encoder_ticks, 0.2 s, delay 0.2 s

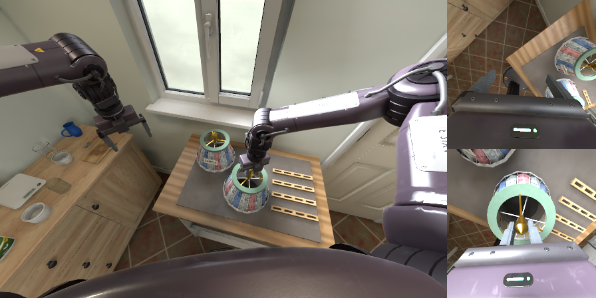R joints 107 34 -128 107 -59 5 -31, 445 -162 233, 0 0 -100, 19 -98 0, 27. L joints 124 42 -127 90 -78 25 162, 533 283 400, 0 0 -100, 49 -87 0, 110. Torso joints 932. Base. Camera 132 -7 807, 62 -7 -78, -11 -99 0
3262,2434,589,3270,1382,2104,1697,27,3464,2525,605,3068,1163,2330,3887,110,932,0,0,2048

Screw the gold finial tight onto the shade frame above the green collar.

3219,2459,642,3264,1341,2078,2069,0,3462,2525,605,3069,1164,2329,3888,110,933,0,0,2048
